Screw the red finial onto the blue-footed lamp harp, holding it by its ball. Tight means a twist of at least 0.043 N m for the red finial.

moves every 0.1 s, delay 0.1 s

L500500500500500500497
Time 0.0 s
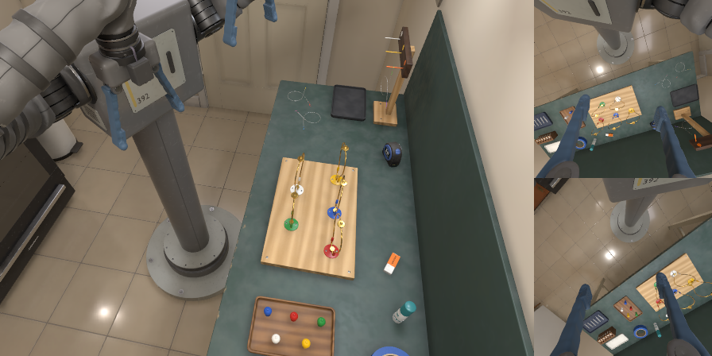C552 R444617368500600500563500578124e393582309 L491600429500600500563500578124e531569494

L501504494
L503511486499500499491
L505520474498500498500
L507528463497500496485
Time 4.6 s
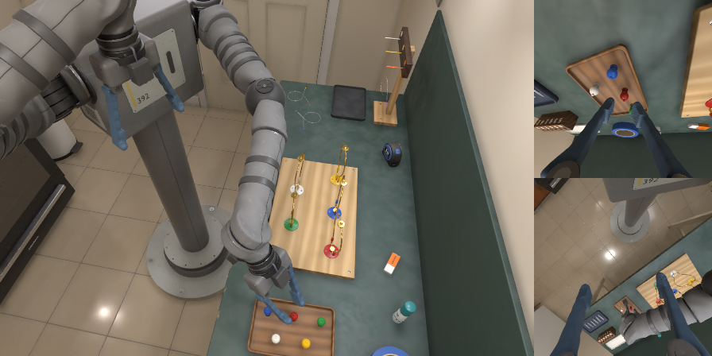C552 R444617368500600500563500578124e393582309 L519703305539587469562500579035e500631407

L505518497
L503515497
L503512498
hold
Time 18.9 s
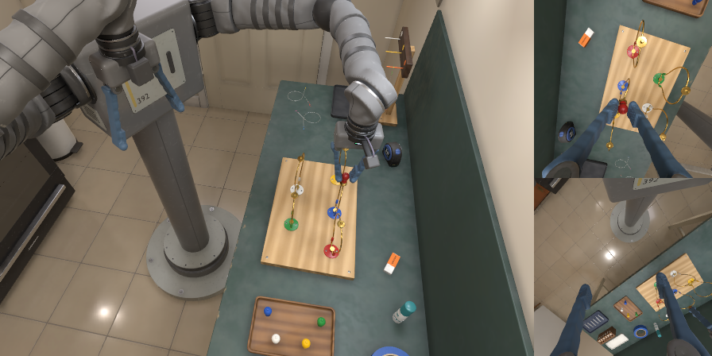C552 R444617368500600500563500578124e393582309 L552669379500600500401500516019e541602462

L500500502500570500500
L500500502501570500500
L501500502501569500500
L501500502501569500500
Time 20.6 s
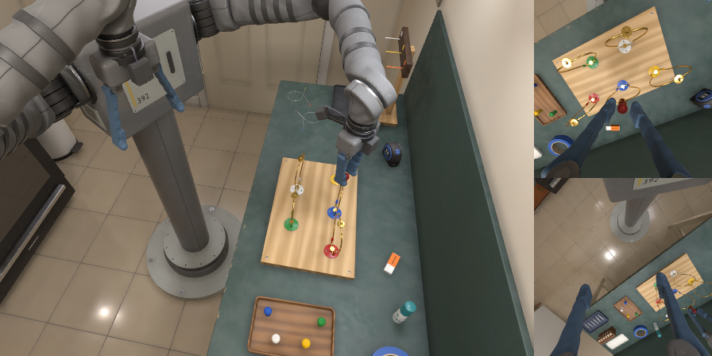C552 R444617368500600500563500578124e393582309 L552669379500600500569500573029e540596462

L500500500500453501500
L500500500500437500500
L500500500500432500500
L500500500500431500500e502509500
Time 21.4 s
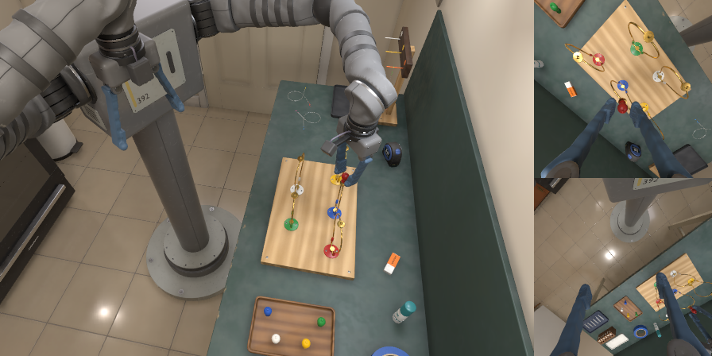C552 R444617368500600500563500578124e393582309 L552669379500600500452500588029e541600462

L500500500500431500500
L500500500500431500500
L500500500500430500500
L500501500500430500500
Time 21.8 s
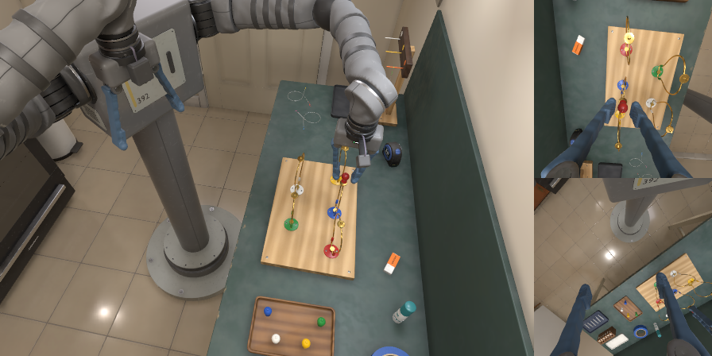C552 R444617368500600500563500578124e393582309 L552669379500600500401500513029e541603462

L500500500500430500500
L500500500500431500500
L500500500500431500500e501513499
L500500500500431500500e501514499
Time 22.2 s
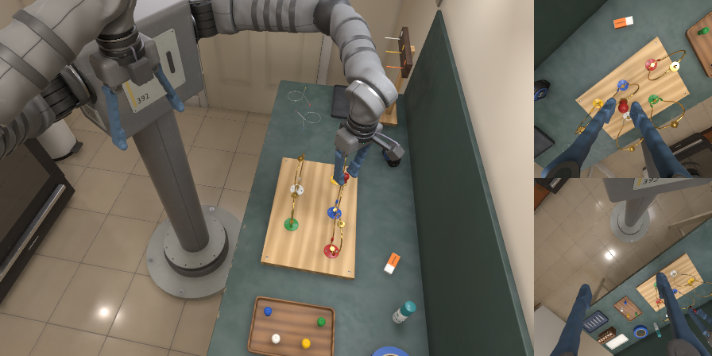C552 R444617368500600500563500578124e393582309 L552669379500600500424500435029e542606462

L500500500500430500500e501514499
L500500500501430500500
L500500500501430500500
L500500500500431500500
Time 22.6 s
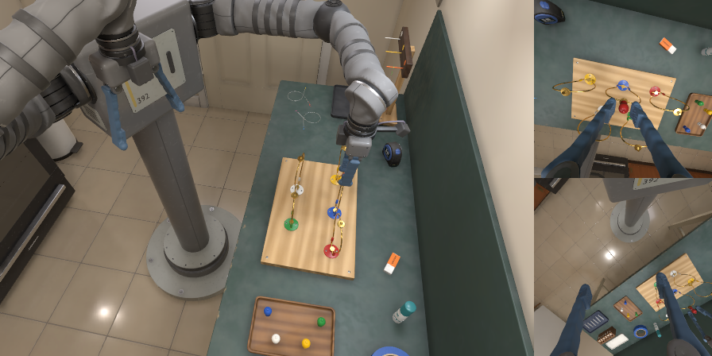C552 R444617368500600500563500578124e393582309 L552669379500600500497500400029e542611462

L500500500500431500500
L500500500500431500500
L499500500501430500500
L499501500501430500500
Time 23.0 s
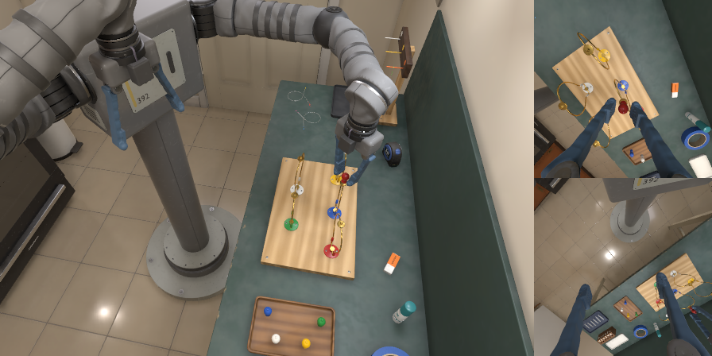C552 R444617368500600500563500578124e393582309 L552669379500600500572500430029e542615462

L500501500500430500500e499518496
L500501500500431500500
L500500500500434500488
L500500500500449500500
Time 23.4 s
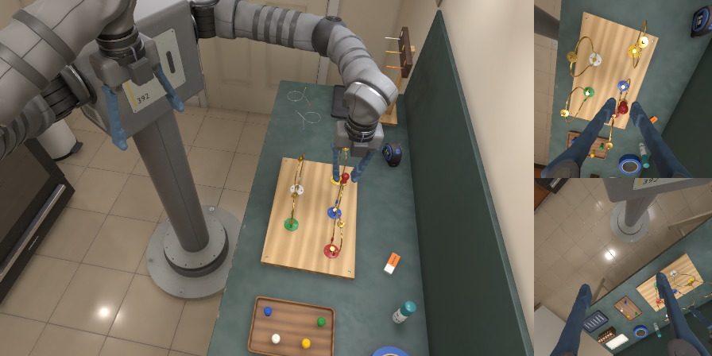C552 R444617368500600500563500578124e393582309 L552669379500600500600500506029e542620461

L500500500500471500500
L500500500500507500500
L500500500500539500500
L500500500500559500500
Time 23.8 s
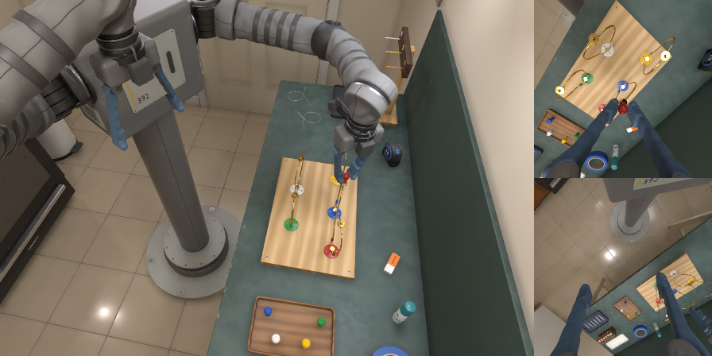C552 R444617368500600500563500578124e393582309 L552669379500600500595500530019e542623460

L500500500500567500500
L500500500500569500500
L500500500500569500500
L499500500500569500500
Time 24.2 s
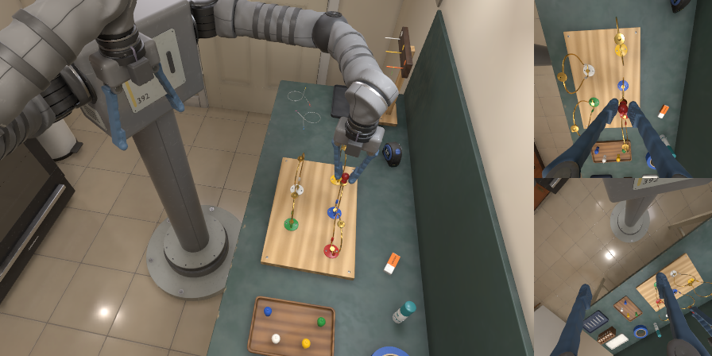C552 R444617368500600500563500578124e393582309 L552669379500600500588500453019e542617461

L499500500500570500500
L499500500500570500500e500489501
L499500500500570500500
L499500501500569500500
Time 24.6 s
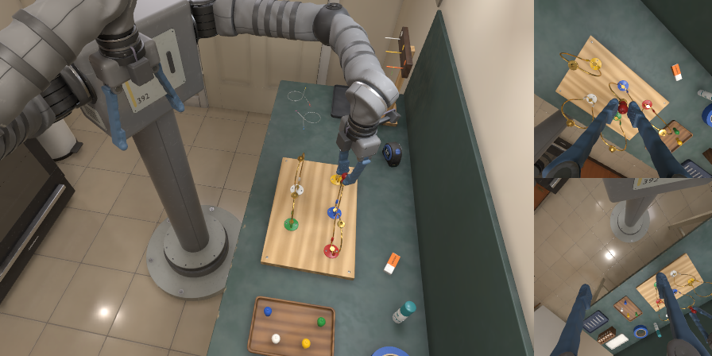C552 R444617368500600500563500578124e393582309 L552669379500600500525500403019e542612462

L499500501500569500500
L499500501500570500500
L499500501500570500500
L499500501500570500500
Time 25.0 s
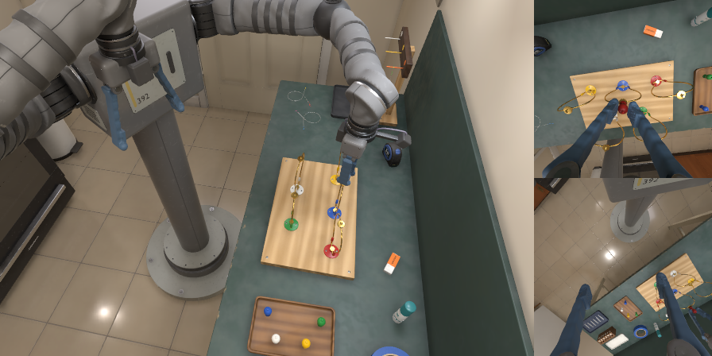C552 R444617368500600500563500578124e393582309 L552669379500600500454500411019e542608462

L499500501500569500500
L499500502500569500500
L499500502500569500500
L500500502500570500500
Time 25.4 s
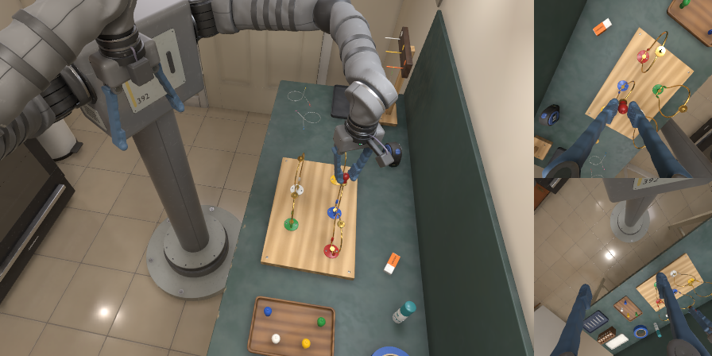C552 R444617368500600500563500578124e393582309 L552669379500600500401500485019e541604462

L500500502500570500500
L500500502500570500500e499494500
L500500502501569500500e499495500
L500500502501569500500
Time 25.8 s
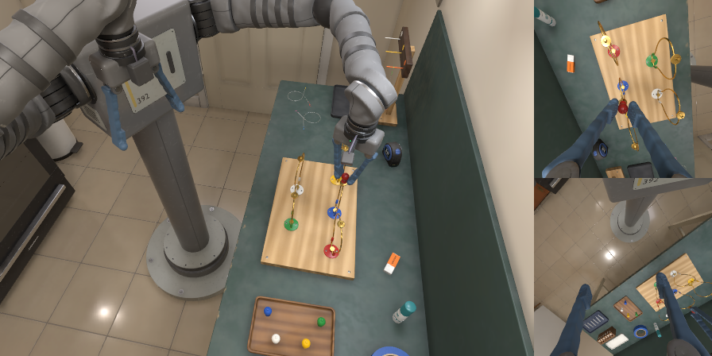C552 R444617368500600500563500578124e393582309 L552669379500600499422500563019e541601462

L500500501500569500500
L500500501500570500500
L500500501500570500500
L501500501500570500500
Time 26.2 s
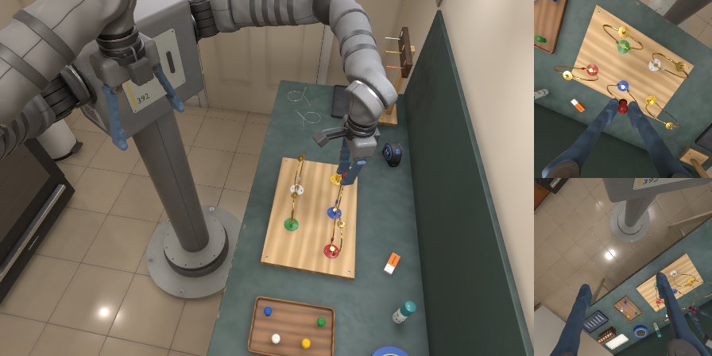C552 R444617368500600500563500578124e393582309 L551669379500600500495500600019e540599462

L501500501500566500510
L500500501500551500500
L500500501500533499500
L500500501500516499500
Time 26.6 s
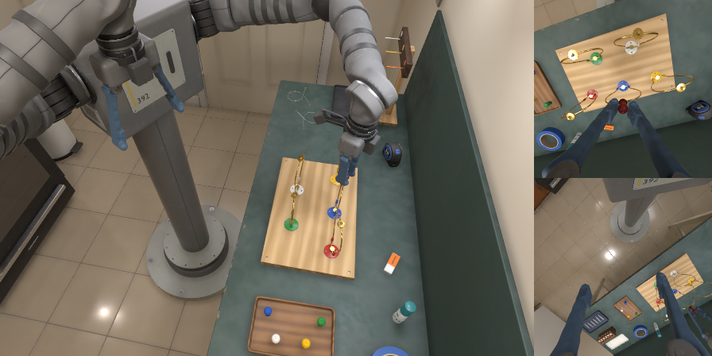C552 R444617368500600500563500578124e393582309 L552669379500600500561501579026e540597462

hold
hold
hold
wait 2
L500500500500477500500
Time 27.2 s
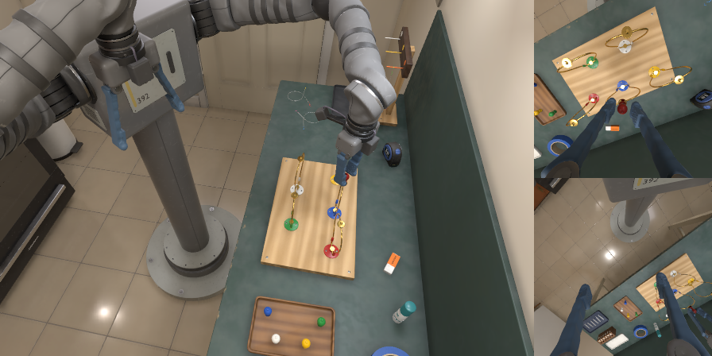C552 R444617368500600500563500578124e393582309 L552669379500600500568500573029e540596462

L500500500500454500500
L500500500500437500500
L501500499500432500500
L500499500500431500500
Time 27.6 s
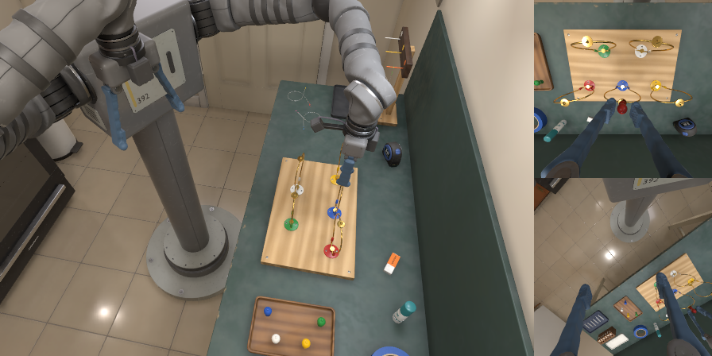C552 R444617368500600500563500578124e393582309 L552669379500600500522500597029e540597462

L500500500500431500500
L500500500500431500500
L500500500500430500500e503511501
L500500500500430500500
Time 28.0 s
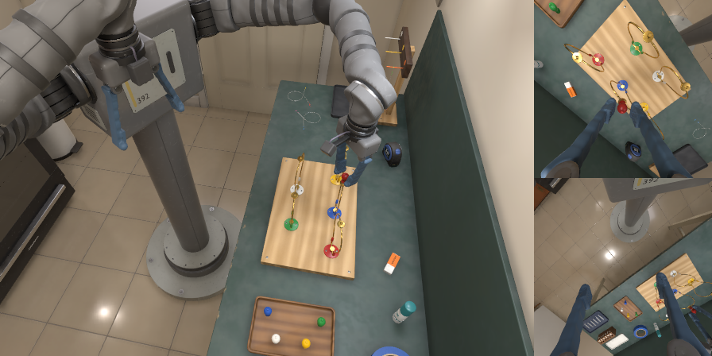C552 R444617368500600500563500578124e393582309 L551669379500600500443500582029e540599462

L500500500500430500500
L500500500500431500500
L500500500500431500500
L500500500500431500500
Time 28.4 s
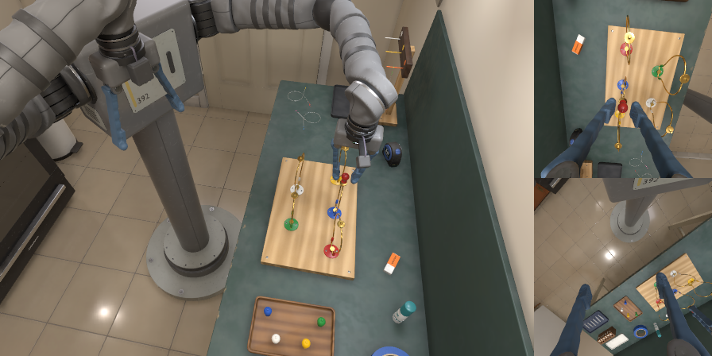C552 R444617368500600500563500578124e393582309 L552669379500600500401500513029e541603462

L500501500500430500500
L500500500500430499500
L500500500500430499500
L500500500500431500500
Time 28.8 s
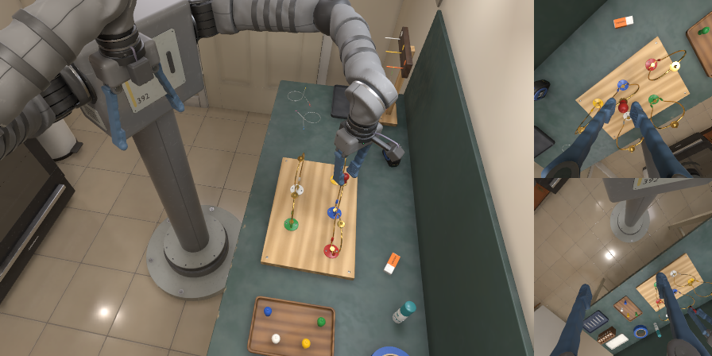C552 R444617368500600500563500578124e393582309 L552669379500600500424500435029e542606462

L500500500500431500500e501514499
L500501500500431500500
L500500500500430500500
L500500500500430500500
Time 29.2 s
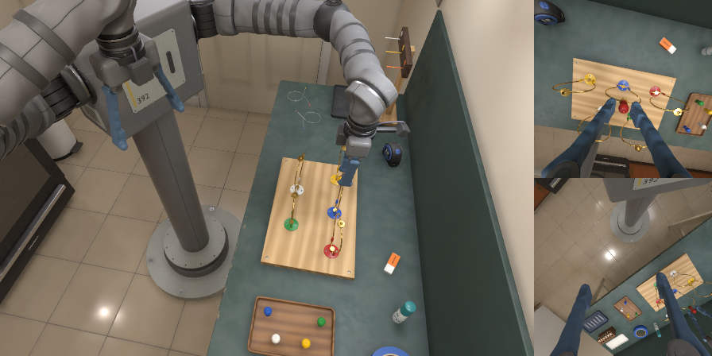C552 R444617368500600500563500578124e393582309 L552669379500600500486500401029e542610462

L500500500500430500500
L500500500501431500500
L500500500500431500500
L500501500500431500500
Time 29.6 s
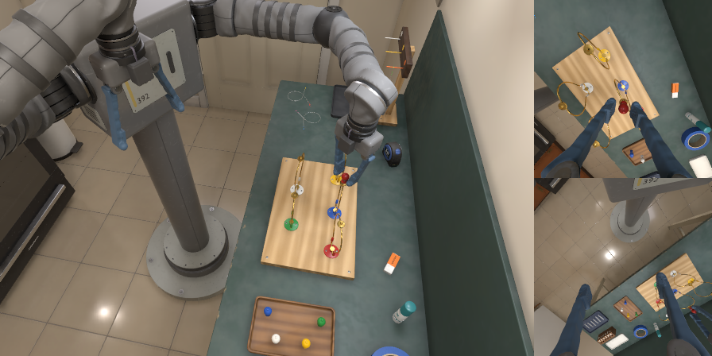C552 R444617368500600500563500578124e393582309 L552669379500600500572500430029e542614462

L500500500500430500500
L500500500500430500500e498518495
L500500499500433500488
L500501500500449500500
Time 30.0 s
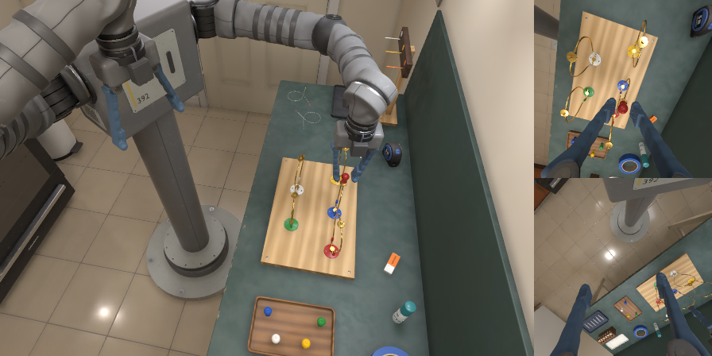C552 R444617368500600500563500578124e393582309 L552669379500600500600500506029e542619461

L500501500500471500500
L500500500500507500500
L500500500500539500500
L500500500500559500500
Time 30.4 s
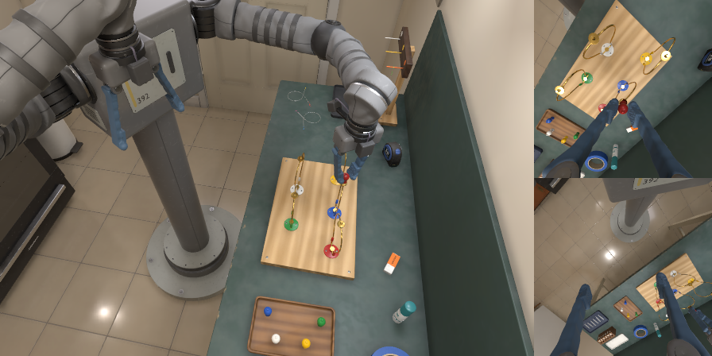C552 R444617368500600500563500578124e393582309 L552669379500600500593500536019e542623460

L500500500500567500500
L500500500500569500500
L500500500500570500500
L499500500500570500500
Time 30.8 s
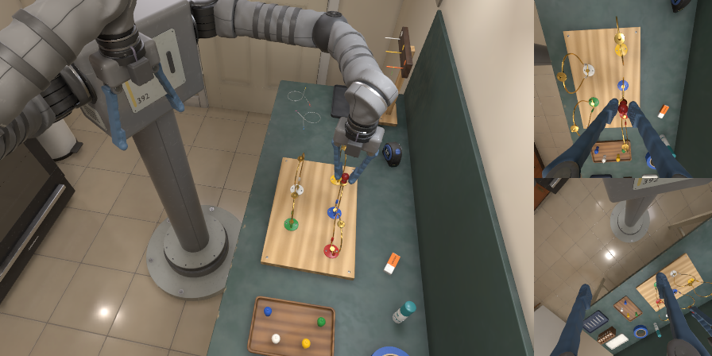C552 R444617368500600500563500578124e393582309 L552669379500600500589500453019e542617462

L499500500500570500500
L499500500500569499500
L499500501500569499500
L499500501500569500500
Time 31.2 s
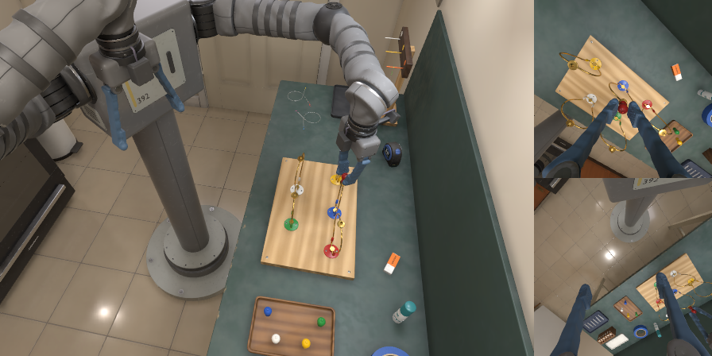C552 R444617368500600500563500578124e393582309 L552669379500600500525500403019e542612462

L499500501500570500500e499491501
L499500501500570500500
L499500501500570500500
L499500501500569500500
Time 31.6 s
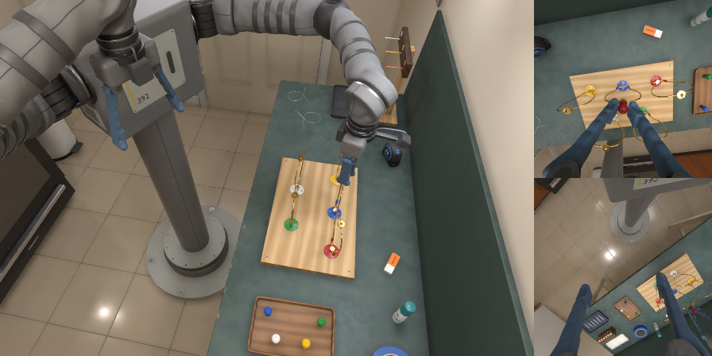C552 R444617368500600500563500578124e393582309 L552669379500600500445500417019e542608462

L499500501501569500500
L499500501501569500500
L500500501500570500500
L500500501500570500500
